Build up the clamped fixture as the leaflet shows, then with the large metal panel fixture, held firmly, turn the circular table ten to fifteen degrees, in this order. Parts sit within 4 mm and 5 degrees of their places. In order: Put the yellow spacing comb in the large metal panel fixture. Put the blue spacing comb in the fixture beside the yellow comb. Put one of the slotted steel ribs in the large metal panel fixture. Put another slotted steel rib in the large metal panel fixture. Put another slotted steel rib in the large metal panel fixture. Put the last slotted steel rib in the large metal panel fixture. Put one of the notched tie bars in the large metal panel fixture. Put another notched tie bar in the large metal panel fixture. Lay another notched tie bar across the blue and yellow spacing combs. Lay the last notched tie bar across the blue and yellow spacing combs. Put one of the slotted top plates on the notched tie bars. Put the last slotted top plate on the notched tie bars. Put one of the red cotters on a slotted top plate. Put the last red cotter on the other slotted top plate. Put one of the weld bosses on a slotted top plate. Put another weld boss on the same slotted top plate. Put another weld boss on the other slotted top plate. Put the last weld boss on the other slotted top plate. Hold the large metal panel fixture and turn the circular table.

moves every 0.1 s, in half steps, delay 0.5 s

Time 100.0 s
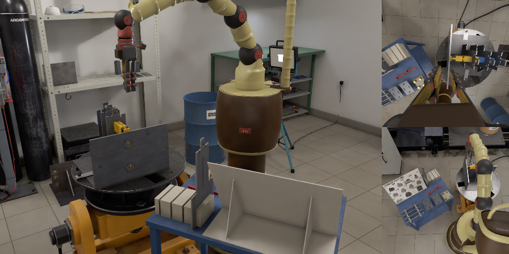C520 R432588628500600501437499577024e515489686

R587508398498484499500
R588512399498484499500
R588514399497486501500
R588516399497486501500
R589518402498484499500
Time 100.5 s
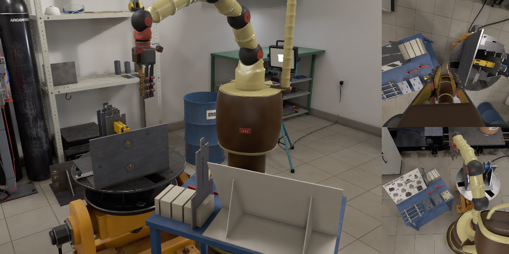C520 R454589600500600501426499567024e525490673

R589520402498484499500
R589520402498486499500
R587520405498488499500
R579522415497490501500
R569520424496494500500
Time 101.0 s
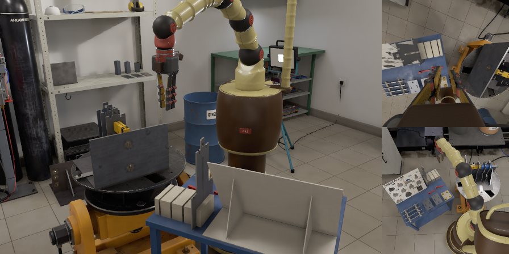C520 R476593572499600501417499556024e533496659

R557518441
R543516456
R528514473
R514512488
R505504496
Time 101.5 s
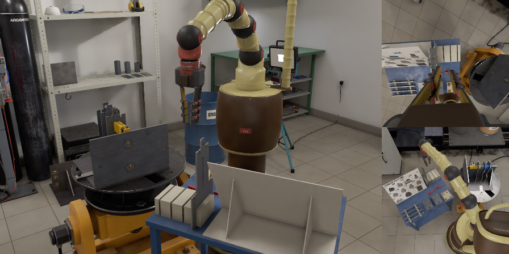C520 R498599546499600501411499546024e540508643

hold
hold
hold
hold
hold
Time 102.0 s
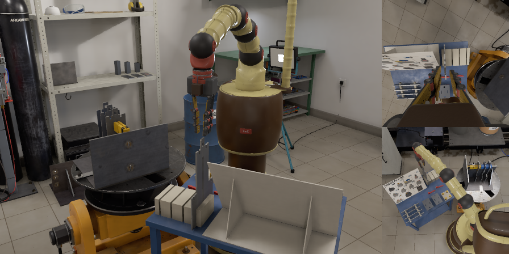C520 R506604537500600500411500546024e544517635

R500498504
R499498506
hold
hold
hold
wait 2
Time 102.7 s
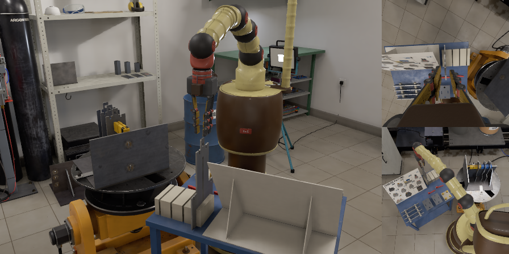C520 R506604537500600500411500546024e544517635

hold
R502504504500498500500
R502514504
R503526502503498499500
R503534502
R502538504
R500534504
R500522504
R501514503
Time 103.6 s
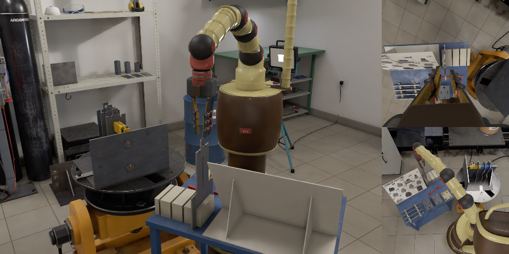C520 R506606537500600500411500545024e544517635

R501504503
hold
hold
R502496504500500500476
hold
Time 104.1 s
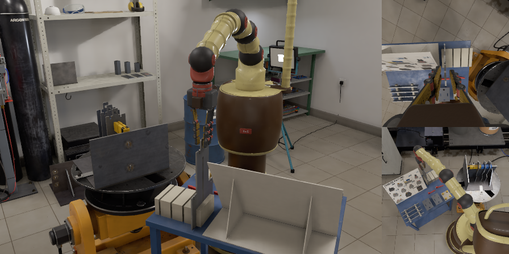C520 R506615537500600501411500545024e543521633

hold
hold
hold
hold
hold
hold
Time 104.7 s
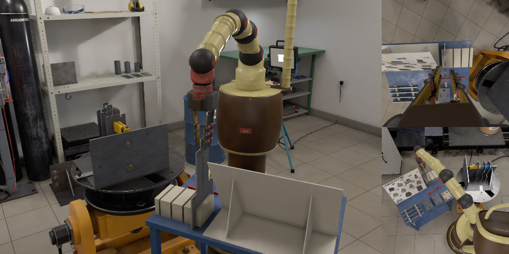C520 R507616537500600501411500545023e543522633

hold
hold
hold
R500486504
R500476504
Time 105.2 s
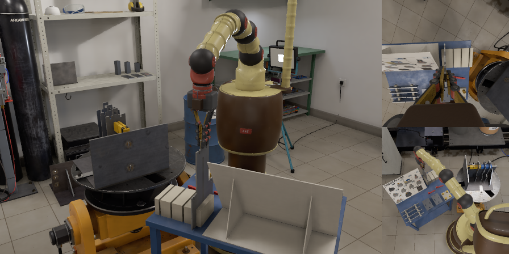C520 R507616537500600501411500545005e543522633

R501466503
R501458503
hold
R501468503
R502478504
hold
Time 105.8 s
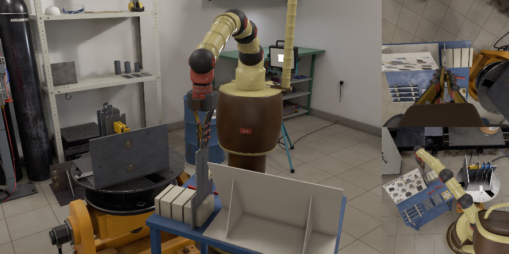C520 R506616537500600501411500545005e543521633

hold
R501486503
R501480503
R500470504
R501460505
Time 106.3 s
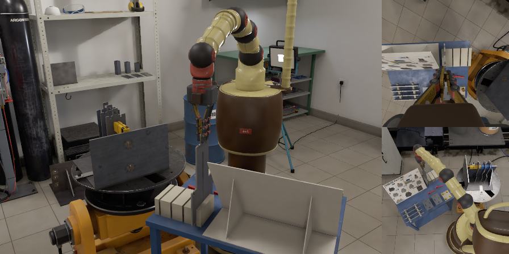C520 R506611537501600501411500545005e544519634

R502446504
R502438504
R501434503
R499436506
R491440518
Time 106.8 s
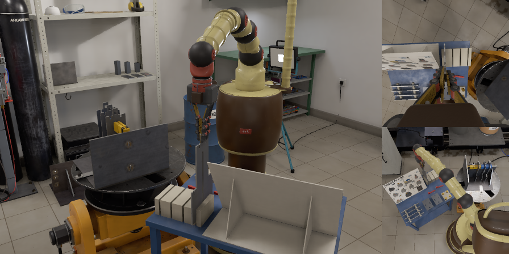C520 R506610537501600501411500545004e544519634

R482442531498502499500
R468434549500504500500
R455426564499506502500
R444420578499510502500
R440416585500512500500
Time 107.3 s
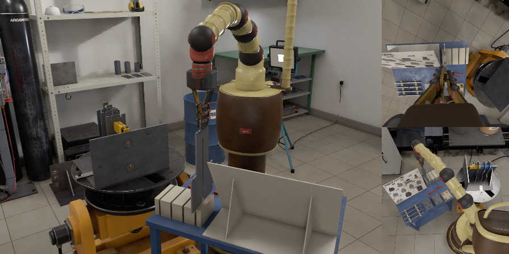C520 R506597537501600501411500545005e544515636

R436416592503514499500
R434420595502514501500
R431426599502514501500
R433430604502514501500
R433440609502516501500
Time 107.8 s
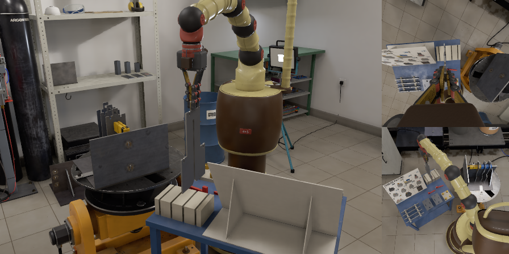C520 R497583550500600500413500549005e542501647

R431448610502516501500
R427456610502516501500
R422460607502516501500
R417466604500514500500
R413468602500514500500
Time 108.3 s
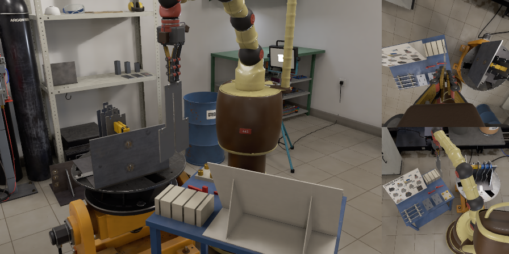C520 R479565575501600500420501560005e537487664

R410470600501516503500
R409472597501516503500
R411474594501514503500
R413476590502514501500
R420478583502512501500
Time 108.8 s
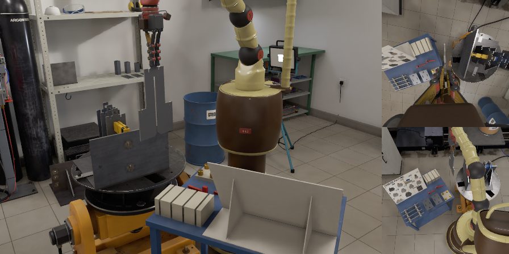C520 R459557604502600500429501570005e532480679

R427480575501510503500
R437482567501508503500
R446484559499506502500
R457486549500504500500
R463490538
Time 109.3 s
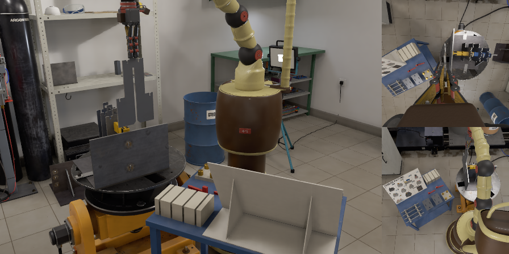C520 R437553627501600500438501579005e522482688

R474498528501502503500
R485506521
R497510512
R504512505
R503512502
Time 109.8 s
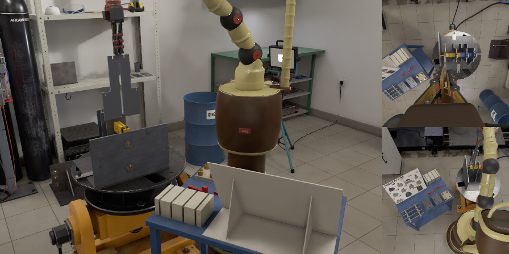C520 R417551646502600500445501583005e511487693

R502506501
R503500502
hold
hold
hold
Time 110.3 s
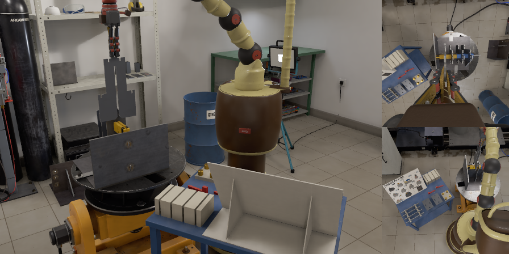C520 R413556650500600501446500584005e509488695

R503488502
hold
hold
hold
R505486503
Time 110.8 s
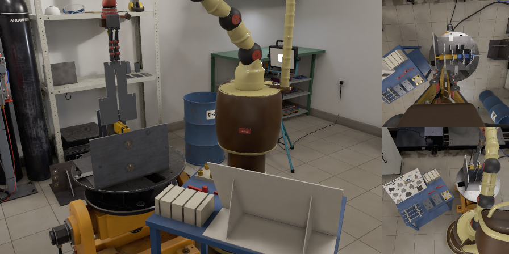C520 R413558650501600501446500584005e509488694

R508486502
hold
hold
hold
hold
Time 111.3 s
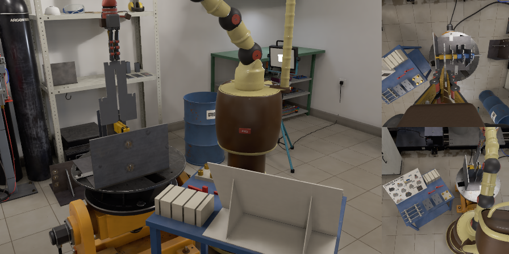C520 R412559650501600501446500584004e509488694

hold
hold
hold
hold
hold
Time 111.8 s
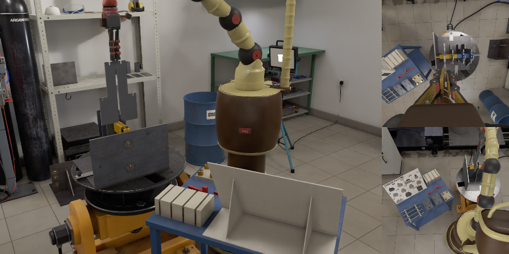C520 R413558650501600501446500584004e509488694

hold
hold
hold
hold
R503488502
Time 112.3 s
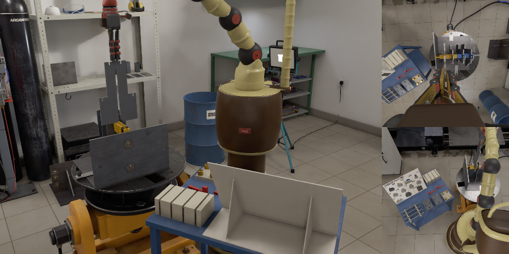C520 R413558650501600501446500584004e509488695

R505492503
R505496503
R505496503501500498500
R505494503
R503496502
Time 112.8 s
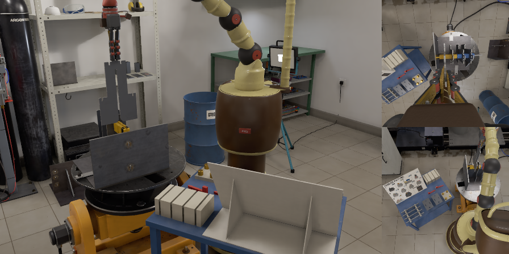C520 R413558650501600501446500584004e509488695

R503500502
R505498503
R505496503
R503498502
R503500502
